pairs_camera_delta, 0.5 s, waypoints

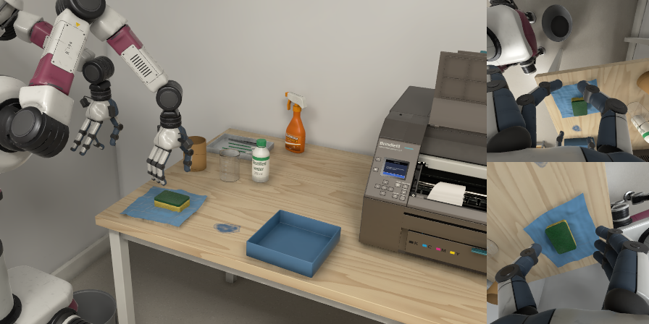R -205 30 1534, -2 91 41, -71 28 -65, 86, tips 0 -53 145, 23 51 147, 0 51 147, -23 51 147. L -427 -58 1635, -1 91 42, 65 -31 70, 23, tips 0 25 144, 23 -100 132, 0 -16 145, -23 -100 132. Camera 807, 2 -91 -42

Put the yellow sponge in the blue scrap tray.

R: position x=-16 y=+22 z=+53 rotation rx=+0.5 ry=-16.2 rz=-7.4 grip=+1 thumb thumb_x=+0 thumb_y=+0 thumb_z=+0 index index_x=+0 index_y=+1 index_z=+0 middle middle_x=+0 middle_y=+1 middle_z=+0 ring ring_x=+0 ring_y=+1 ring_z=+0 | L: position x=-2 y=+35 z=+2 rotation rx=+0.0 ry=-17.6 rz=-8.1 grip=+10 thumb thumb_x=+0 thumb_y=+3 thumb_z=+1 index index_x=+0 index_y=-3 index_z=-3 middle middle_x=+0 middle_y=-8 middle_z=+2 ring ring_x=+0 ring_y=-3 ring_z=-3
